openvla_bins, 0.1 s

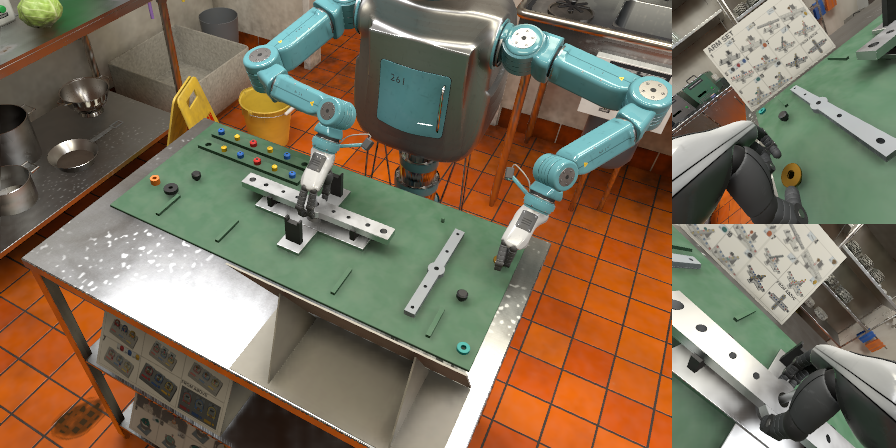R -45 -43 1366, -2 69 72, -53 60 -60, 47, tips 16 15 124, 21 76 125, 3 78 126. L 370 78 1286, -12 67 74, 49 -60 63, 29, tips 16 -16 107, 16 -77 108, 6 -44 74. Base. Camera 978, 1 -72 -70

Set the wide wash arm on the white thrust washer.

128 128 128 128 128 128 86 128 128 128 128 128 128 128 128 128 128 131 131 126 127 126 64 129 124 128 129 132 128 128 128 128 128 128 128
